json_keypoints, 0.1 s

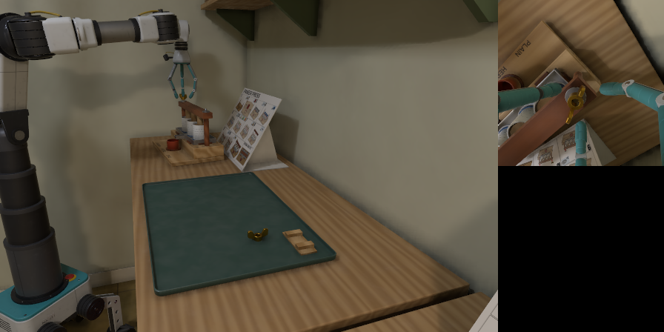R 680 -232 228, 0 1 -100, 93 -36 0, 56, tips 0 -34 200, 29 17 200, -30 17 200. Base. Camera -637 -1220 426, 85 41 -32, 44 -90 1
{"arm": {"points": [680.1, -232.5, 347.7, 644.5, -218.2, 227.9, 715.1, -245.4, 227.5], "thumb": [0.0, -34.4, 199.5], "index": [29.3, 16.7, 199.5], "middle": [-29.9, 17.3, 199.6]}, "base": [0.0, 0.0, 0.000]}

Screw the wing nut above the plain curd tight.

{"arm": {"points": [711.5, -225.1, 349.7, 674.6, -214.5, 229.8, 748.2, -234.7, 229.6], "thumb": [0.0, -34.5, 199.5], "index": [29.1, 16.8, 199.1], "middle": [-29.7, 17.1, 199.6]}, "base": [0.0, 0.1, 0.000]}
